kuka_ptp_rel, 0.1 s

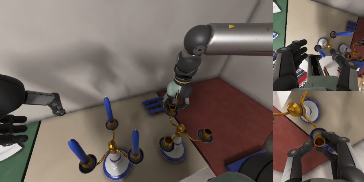R joints 140 59 -128 128 -80 23 103, 413 -309 208, 0 1 -100, 65 76 1, 22, tips 0 -17 144, 23 16 146, 0 23 147, -23 -2 142. L joints 156 43 -95 136 -73 43 -70, 350 120 402, 32 -13 -94, 9 -98 17, 64, tips 0 42 145, 23 -40 147, 0 -40 147, -23 -40 147. Torso joints 685. Base. Camera 133 -30 620, 71 -25 -66, -34 -94 0

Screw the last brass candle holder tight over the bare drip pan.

R: PTP_REL {A1 0.01, A2 0.13, A3 0.32, A4 0.23, A5 -0.45, A6 -0.15, A7 6.05}
R: GRIP(6.7)
R: SET_thumb({thumb_x 0.0, thumb_y 1.4, thumb_z -0.7})
R: SET_middle({middle_x 0.0, middle_y -1.0, middle_z -0.9})
R: SET_ring({ring_x 0.0, ring_y -1.5, ring_z -0.2})
L: GRIP(64.5)
